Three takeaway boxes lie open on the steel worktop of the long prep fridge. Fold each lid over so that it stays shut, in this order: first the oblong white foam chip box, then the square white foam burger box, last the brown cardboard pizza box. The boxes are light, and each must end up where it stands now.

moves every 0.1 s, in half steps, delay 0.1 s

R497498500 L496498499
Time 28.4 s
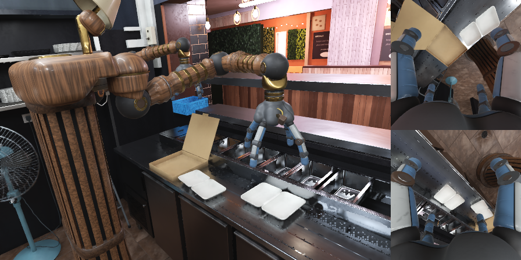C518 R559587444500600500436500576195t500390679i609500679m500609679r391500679e525517542 L483564618500600500565500424195t500610679i610500679m500390679r390500679e395507671

R503508505500504500500t500506500i494500500m500494500r506500500
R513526516502508501500t500512500i489500500m500489500r511500500
R523544526502512504500t500511500i489500500m500489500r511500500 L497500500
R531558535503518505500t500508500i489500500m500489500r511500500
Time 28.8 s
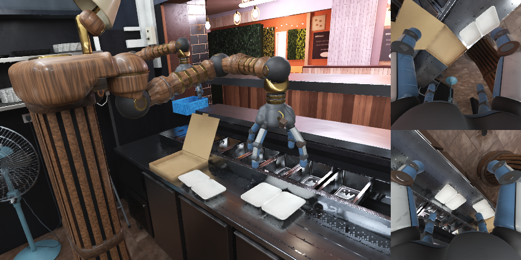C518 R562593447498600501440498580178t500401679i599500679m500599679r401500679e525521543 L483564617500600500565500424195t500610679i610500679m500390679r390500679e395507671

R539568541505522507500t500506500i489500500m500489500r511500500
R542574544505524507500t500505500i489500500m500489500r511500500
R543578545503524505500t500506500i489500500m500489500r511500500
R542578547503524505500t500507500i489500500m500489500r511500500
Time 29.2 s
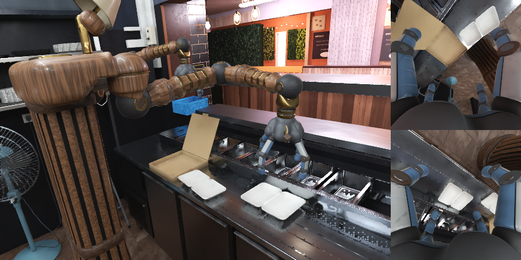C518 R571609457493600504456493589157t500409679i586500679m500586679r414500679e526531544 L483564618500600500565500424195t500610679i610500679m500390679r390500679e395507671

R542578547505524507500t500508500i489500500m500489500r511500500
R543578545505524507500t500508500i489500500m500489500r511500500
R543578545503524505500t500508500i489500500m500489500r511500500
R545576546505524504500t500509500i489500500m500489500r511500500
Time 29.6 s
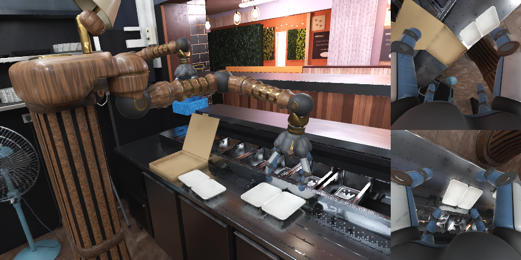C518 R581627467487599509473488596134t500419679i572500679m500572679r428500679e528540543 L483564618500600500565500424195t500610679i610500679m500390679r390500679e394507671

R545576546505524504500t500509500i488500500m500488500r512500500
R543578545505524504500t500509500i488500500m500488500r512500500
R543578545506524505500t500510500i488500500m500488500r512500500
R545576543506524505500t500511500i487500500m500487500r513500500
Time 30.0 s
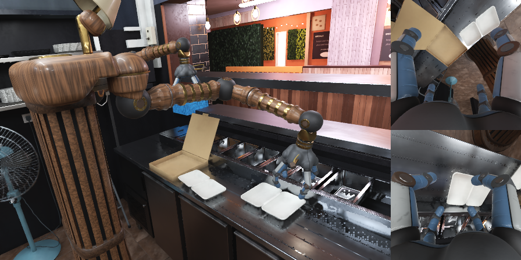C518 R591645478484598515492484598108t500431679i558500679m500558679r442500679e531549538 L483564618500600500565500424195t500610679i610500679m500390679r390500679e394507671

R542572541503522505500t500512500i487500500m500487500r513500500
R538566538503522503500t500512500i487500500m500487500r513500500
R532554533504518501500t500513500i487500500m500487500r513500500
R521542525503514503500t500513499i488500499m500488499r512500499
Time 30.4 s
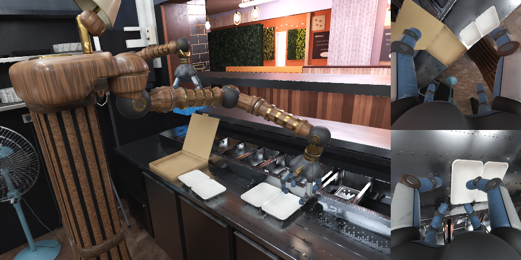C518 R600660487482596520509481598077t500447679i543500679m500543679r457500679e533556531 L483564617500600500565500424195t500610679i610500679m500390679r390500679e394507671

R513524516503508500500t500513499i494500499m500493499r507500499
Rt500513500i495500500m500495500r505500500
R499496502500502497500t500508500i499500500m500499500r501500500
R497496500t500504498i489500496m500489496r511500496
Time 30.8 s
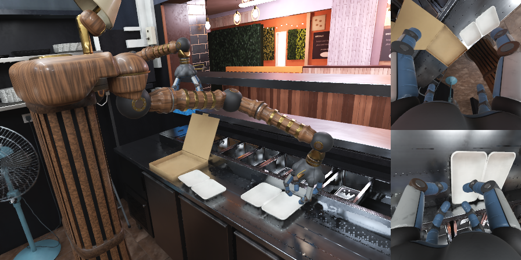C518 R602663489483596521513481597052t500463679i535500679m500535679r465500679e534558530 L483564617500600500565500424195t500610679i610500679m500390679r390500679e394507671

Rt500502500i499500500m500499500r501500500
Rt500503500i496500499m500496499r504500499
Rt500509497i491500496m500491496r509500496
Rt500501500i503500501m500503501r497500501
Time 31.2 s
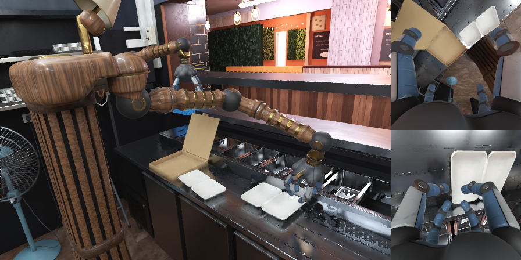C518 R602663489483596521513481597038t500469677i527500676m500526676r474500676e534558530 L483564617500600500565500424195t500610679i610500679m500390679r390500679e395507671

R494494498t500499501
hold
hold
hold
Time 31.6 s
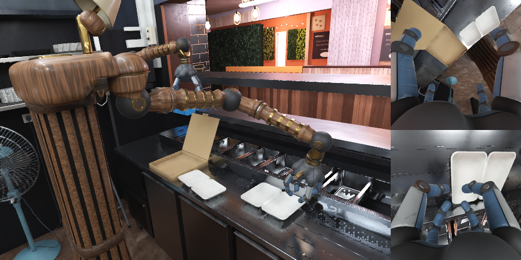C518 R602663489483596521513481597048t500466679i534500679m500534679r466500679e534558530 L483564617500600500565500424195t500610679i610500679m500390679r390500679e395507671

R495528503
R492560507
R490578510
R491576511
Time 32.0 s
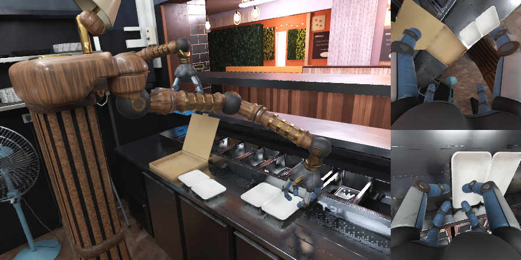C518 R601674490482596521513481597048t500466679i534500679m500534679r466500679e534564528 L483564618500600500565500424195t500610679i610500679m500390679r390500679e395507671

R490564510
R489550507
R489532507
R489520507
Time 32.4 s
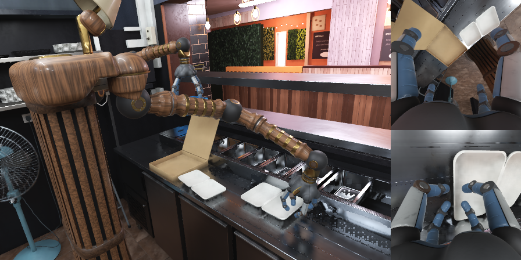C518 R599687492483596521513481597048t500466679i534500679m500534679r466500679e533571526 L483564617500600500565500424195t500610679i610500679m500390679r390500679e394507671

R492506507
R495500503
hold
Rt500502500i498500500m500498500r502500500
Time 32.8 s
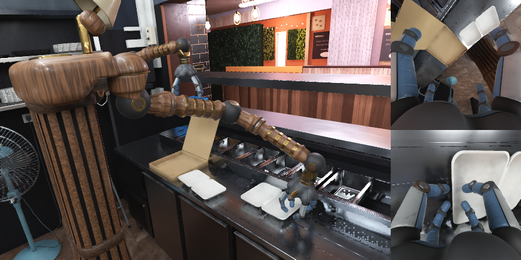C518 R599687492483596521513481597048t500466679i534500679m500534679r466500679e532572527 L483564618500600500565500424195t500610679i610500679m500390679r390500679e395507671

Rt500504500i495500500m500495500r505500500
Rt500504500
Rt500504500i495500500m500495500r505500500
Rt500504500i495500500m500495500r505500500
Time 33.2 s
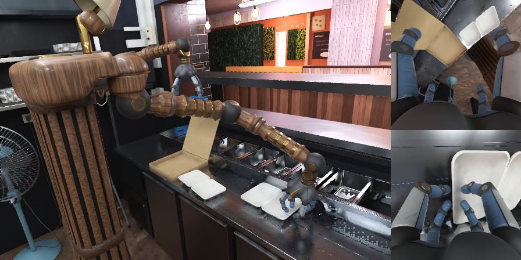C518 R599687492483596521513481597039t500470679i529500679m500529679r471500679e532572527 L483564617500600500565500424195t500610679i610500679m500390679r390500679e395507671

Rt500504500i495500500m500495500r505500500
Rt500504500i495500500m500495500r505500500
Rt500504500i495500500m500495500r505500500
Rt500504500i495500500m500495500r505500500
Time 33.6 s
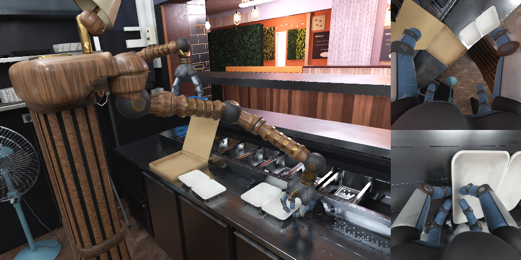C518 R599687492483596521513481597028t500475679i524500679m500523679r477500679e532572527 L483564618500600500565500424195t500610679i610500679m500390679r390500679e395507671

Rt500504500i495500500m500495500r505500500
Rt500504500i494500500m500494500r506500500
Rt500504501i494500500m500494500r506500500
Rt500504500i494500499m500494499r506500499
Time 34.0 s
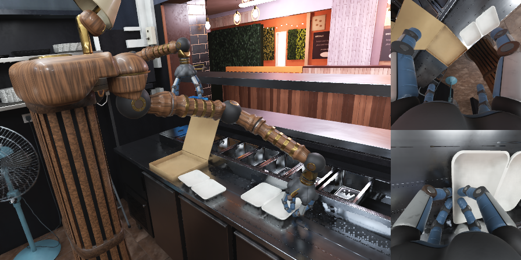C518 R599687492483596521513481597017t500481679i517500679m500517679r483500679e532572527 L483564617500600500565500424195t500610679i610500679m500390679r390500679e395507671

Rt500505500i494500500m500494500r506500500
Rt500506500i494500500m500494500r506500500
Rt500505500i500500499m500500499r500500499
Rt500502498i496500497m500496497r505501497
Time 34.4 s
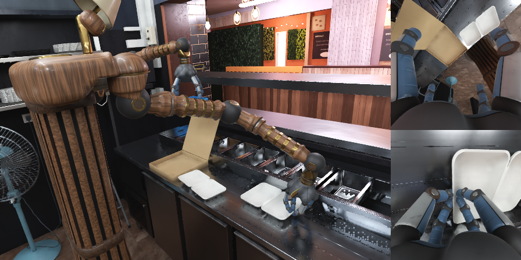C518 R599687492483596521513481597008t500486680i514500680m500513680r486499680e532571527 L483564617500600500565500424195t500610679i610500679m500390679r390500679e395507671

Rt500505496i490500494m500490494r511501494
Rt500508495i484499492m499484492r516501492
Rt500509495i484499491m499484491r516501491
R497494500t500508496i487499493m499487493r513502493
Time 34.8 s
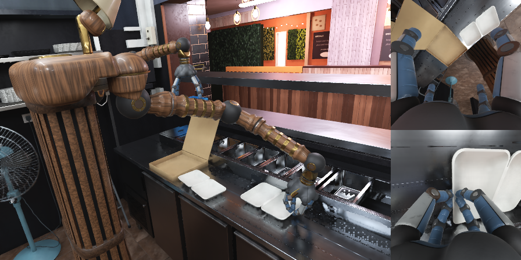C518 R599687492483596521513481597005t500486678i512501679m501512679r488498679e532572527 L483564618500600500565500424195t500610679i610500679m500390679r390500679e395507671

R498480499r513503493e497500503
R497462500498500499500
R493454505488500490500t500506496i490499494m499490494r510503494
R490454510475500480500i489499494m499489494r511503494
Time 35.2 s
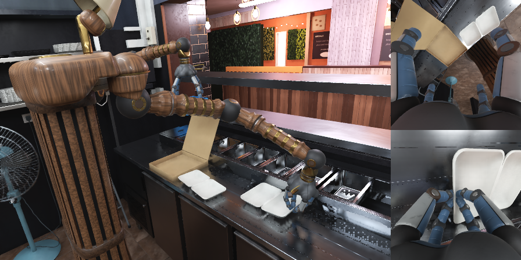C518 R599681492486597518512483598005t500487678i512501679m501512679r489499679e530568533 L484564617500600500565500424195t500610679i610500679m500390679r390500679e395507671

R486456514469500478500t500507496i487499493m499487493r513503493
R486456514468500477500t500508496i486499492m499486492r514503492
R485460516468500477500t500508495i485499491m499485491r515503491
R485462516468500477500
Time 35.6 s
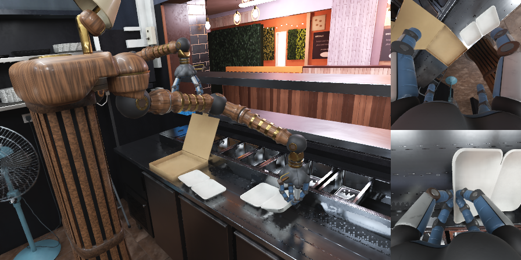C518 R597672495503600496512503599005t500487678i512500679m501511679r489499679e514566554 L483564618500600500565500424195t500610679i610500679m500390679r390500679e395507671

R482464519468500477500t500508495
R481466521468500477500
R480468522468500477500
R478472524468500477500
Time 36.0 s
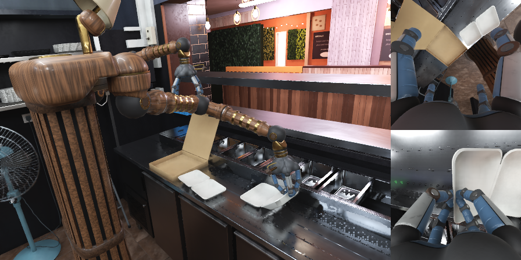C518 R594665498521594474514524596004t500487678i512500678m501511679r489499679e493571570 L483564618500600500565500424195t500610679i610500679m500390679r390500679e395507671

R477474525469500475500
R476478527469500475500
R475480528468500477500
R475482528468500477500
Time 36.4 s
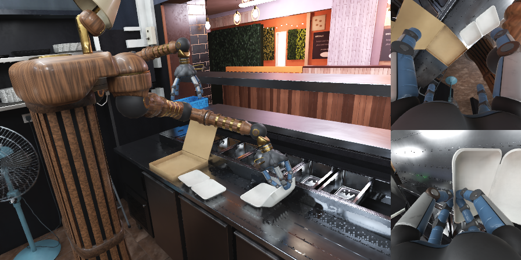C518 R589659504537580453520542588004t500487678i512500678m501511679r489499679e469582577 L483564618500600500565500424195t500610679i610500679m500390679r390500679e395507671

R475486528469500475500
R473490530469500475500r514504492e402594475
R473494530468500477500e410598462
R473496530468500477500e423596449
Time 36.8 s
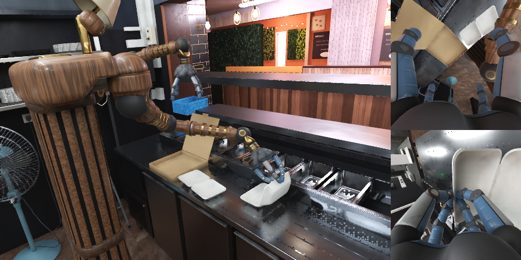C518 R584656511550560437529557577004t500487678i512500678m501511679r489499679e447600573 L483564618500600500565500424195t500610679i610500679m500390679r390500679e395507671

R475496531469500475500e435594437
R475502528469500475500
R473504527469500478500
R475506528469500478500
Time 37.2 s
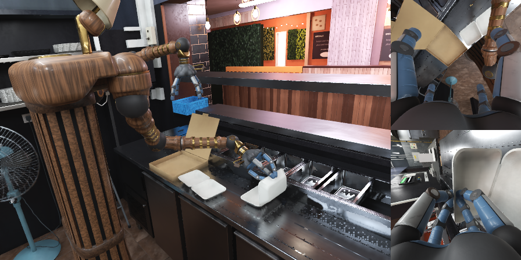C518 R579654517559534427540566563004t500487678i512500678m501511679r489499679e434618559 L483564618500600500565500424195t500610679i610500679m500390679r390500679e395507671

R475510528469502475500
R474512526470502476500
R481512521475500483500
R487510513482500488500t500506497i489499494m499489494r511504494
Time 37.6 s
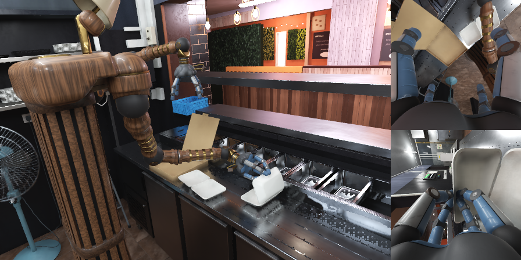C518 R574655524563508423552570549004t500487678i512500678m501511679r489499679e432630546 L483564618500600500565500424195t500610679i610500679m500390679r390500679e395507671

Rt500502499i496500498m500496498r504501498
R497502497497502497500t500499500i501500500m500501500r499500500
Rt500499500i501500500m500501500r499500500
Rt500498499i501500499m500502499r498500499
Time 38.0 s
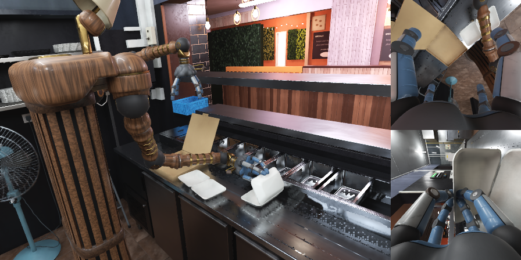C518 R573656525562502422554571545008t500485678i513501679m501513679r487498679e433631544 L483564618500600500565500424195t500610679i610500679m500390679r390500679e395507671

Rt500498499i502500499m500502499r498501499
Rt500494500i507500500m500507500r492501500
Rt500488501i514499500m499512500r486501500
Rt500484501i517499500m499516500r483501500
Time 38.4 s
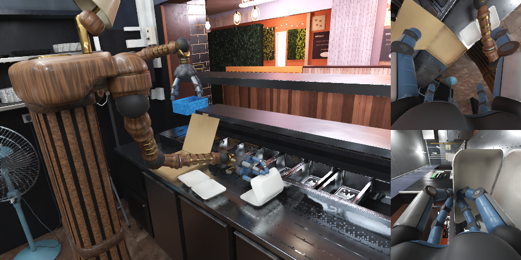C518 R573656525562502422554571545026t500476678i522500678m501522678r478499678e433631544 L483564618500600500565500424195t500610679i610500679m500390679r390500679e395507671

Rt500482501i518499501m499518501r482501501
Rt500487501i515500501m500516501r485501501
hold
Rt500498500i504500500m500505500
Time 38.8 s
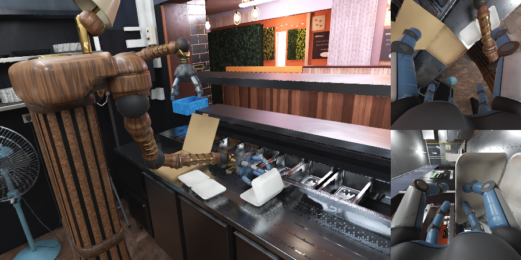C518 R573656525562502422554571545058t500461679i538500679m500538679r462500679e433631544 L483564618500600500565500424195t500610679i610500679m500390679r390500679e395507671

hold
R498498499
R491500508
R480502522502500501500
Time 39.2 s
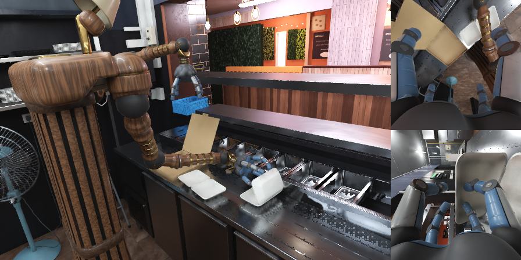C518 R572656526562502422554571545059t500460679i539500679m500540679r460500679e433631544 L483564618500600500565500424195t500610679i610500679m500390679r390500679e395507671

R468496536505500504500
R461488546509500508500
R460480547516500513500
R464476538519502515500
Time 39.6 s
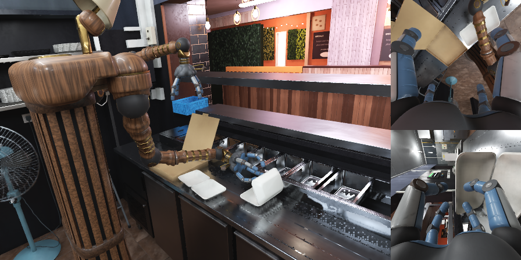C518 R565654535563511423550571550059t500460679i539500679m500540679r460500679e426627549 L483564618500600500565500424195t500610679i610500679m500390679r390500679e395507671

R481484521512502510500
R495496503
hold
R501500496
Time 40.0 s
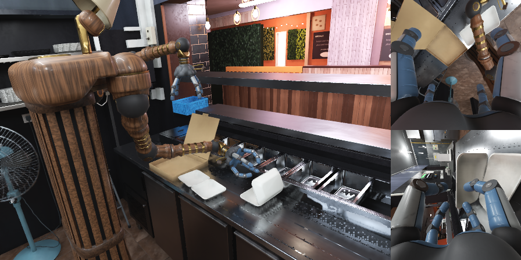C518 R562653538561518423547570554059t500460679i539500679m500540679r460500679e423623553 L483564618500600500565500424195t500610679i610500679m500390679r390500679e395507671

hold
hold
R513466487515500510500
R530434473528500520500
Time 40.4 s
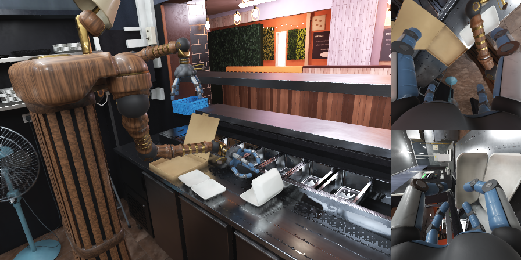C518 R563650537561523424545569556060t500460679i539500679m500540679r460500679e423621556 L483564618500600500565500424195t500610679i610500679m500390679r390500679e395507671

R539432454532500523500
R544452438531500522500
R552482426531500522500e567410569
R552510426531498522500
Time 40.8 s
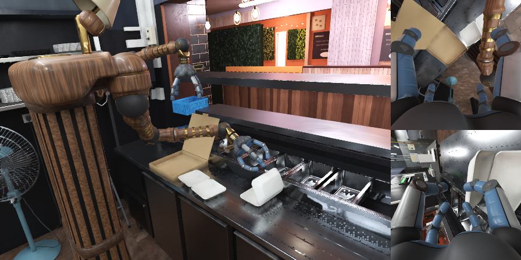C518 R573641526554550432534561572060t500460679i539500679m500540679r460500679e431601572 L483564618500600500565500424195t500610679i610500679m500390679r390500679e395507671

R533530452531498522500
R507538485532500523500
R487534513532500523500
R478526524531500522500
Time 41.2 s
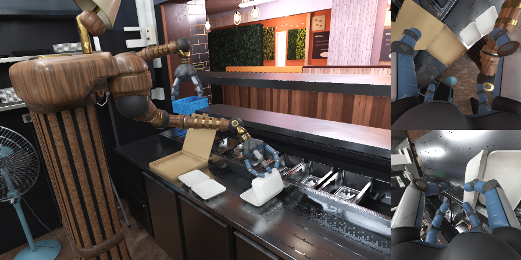C518 R576650522543573446524548584060t500460679i539500679m500540679r460500679e444584581 L483564618500600500565500424195t500610679i610500679m500390679r390500679e395507671

R477526525532500523500e543442517
R480532522532500523500e544478502
R483538517531500525500e546500493
R486542514531500525500e553508488
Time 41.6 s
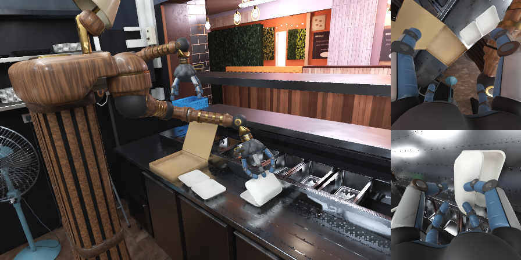C518 R571657529529589465517531593060t500460679i539500679m500540679r460500679e452577583 L483564618500600500565500424195t500610679i610500679m500390679r390500679e395507671

R493538505532500523500e565518480
R499536494532500523500e577512477
R503536490534500525500e593492477
R505534491531500522500
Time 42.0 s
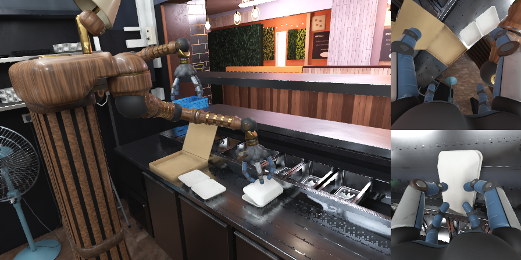C518 R570666530512598487513511598060t500460679i539500679m500540679r460500679e467578579 L483564618500600500565500424195t500610679i610500679m500390679r390500679e395507671

R502528494519500515500
R499522494
R497516497
R496512499
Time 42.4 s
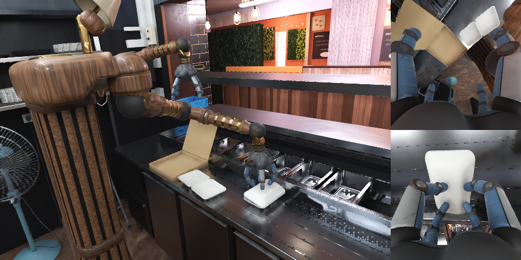C518 R570671530505600495513504599060t500460679i539500679m500540679r460500679e474578577 L483564618500600500565500424195t500610679i610500679m500390679r390500679e395507671

R498506499
R500502497
hold
hold
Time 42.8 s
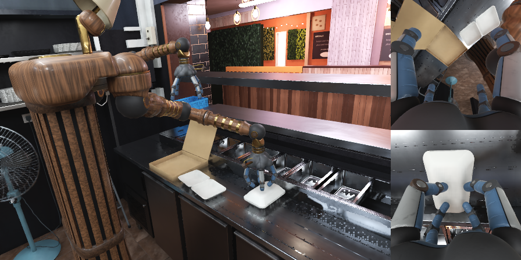C518 R570672530506600495513504599060t500460679i539500679m500540679r460500679e474578577 L483564618500600500565500424195t500610679i610500679m500390679r390500679e395507671

hold
hold
hold
R500500497
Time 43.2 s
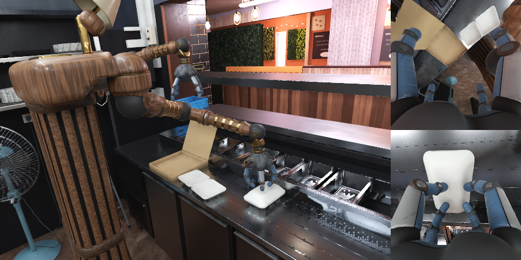C518 R570672530506600495513504599060t500460679i539500679m500540679r460500679e474578577 L483564618500600500565500424195t500610679i610500679m500390679r390500679e395507671

hold
hold
hold
R500476497
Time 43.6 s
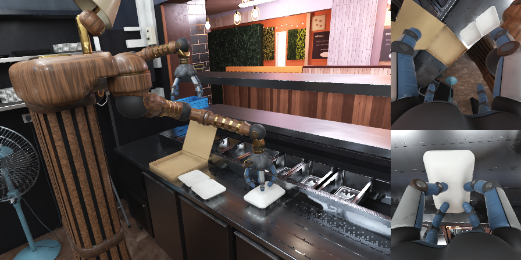C518 R570672530506600495513504599060t500460679i539500679m500540679r460500679e474578577 L483564618500600500565500424195t500610679i610500679m500390679r390500679e395507671

R500452497
R505432494
R518422487
R541424471
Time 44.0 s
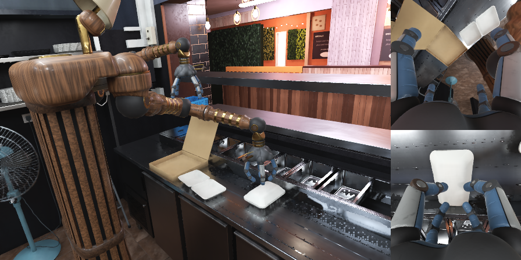C518 R572659529506600495513504599060t500460679i539500679m500540679r460500679e476571578 L483564618500600500565500424195t500610679i610500679m500390679r390500679e395507671

R560432461e567474477
R570438454502500501500e577478467
R573440451 L502500494t500497500i497500500m500503500r503500500
R571440449 L504514483502496501500t500492500i492500500m500508500r509500500
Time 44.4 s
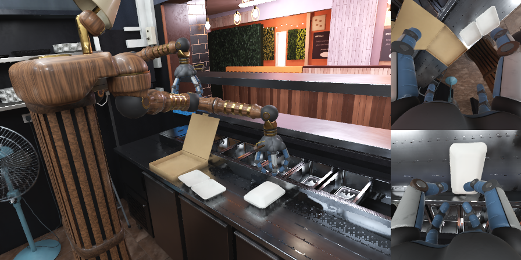C518 R587645520505600495513504599060t500460679i539500679m500540679r460500679e492564572 L483564618500600500565500424195t500609679i609500679m500391679r391500679e395507671

R570438454 L506532467503494500500t500488500i488500500m500512500r512500500
R570438454 L512550453504492501500t500490500i489500500m500511500r511500500
R570438454 L517560444504488501500t500492500i489500500m500511500r511500500
R572440452 L521570435506486499500t500495500i489500500m500511500r511500500
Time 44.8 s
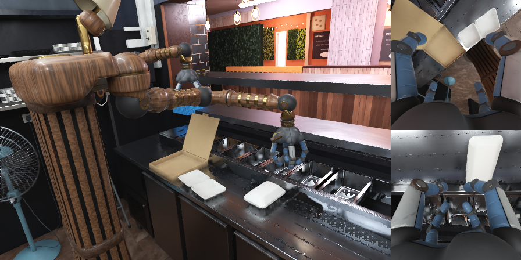C518 R603632510505600495513504599060t500460679i539500679m500540679r460500679e507556563 L486574609499600502570503428170t500595679i595500679m500405679r406500679e403509668

R570438454 L521574432507486501500t500495500i489500500m500511500r511500500
R569438453 L519576431507486501500t500494500i489500500m500511500r511500500
R569438453 L519576431506486499500t500493500i489500500m500511500r511500500
R568438454 L519576431506486499500t500492500i489500500m500511500r511500500
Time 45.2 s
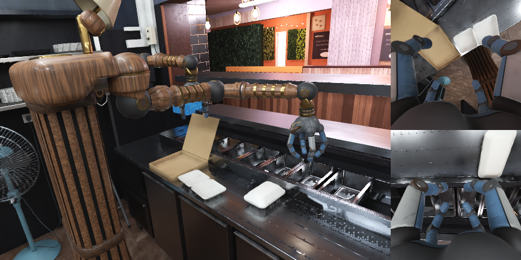C518 R621617499505600495513504599060t500460679i539500679m500540679r460500679e522548550 L492593592497600508578508438146t500587679i579500679m500421679r421500679e418513661

R568436457 L521576432506486499500t500491500i488500500m500511500r512500500
R561442459 L521576432506486499500t500491500i488500500m500512500r512500500
R554448464 L518576433504486501500t500491500i488500500m500512500r512500500
R542458473 L520576434506486499500t500491500i488500500m500512500r512500500
